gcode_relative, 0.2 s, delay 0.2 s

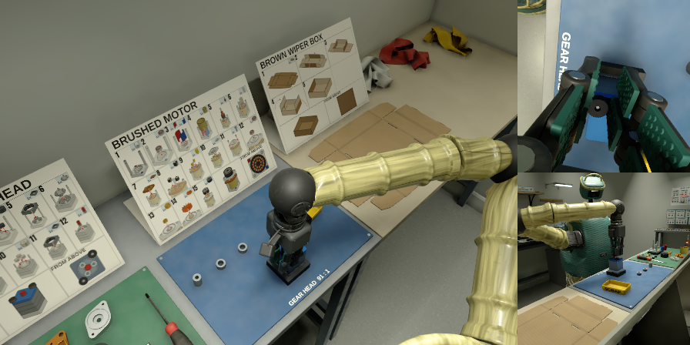R 502 -94 111, 0 0 -100, 98 21 0, 19. Camera 113 147 890, 61 -28 -74, -40 -92 1

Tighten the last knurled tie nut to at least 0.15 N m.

G91 G1 X2.0 Y-1.0 Z0.0 A0.0 B-0.4 C-9.4 S33.8
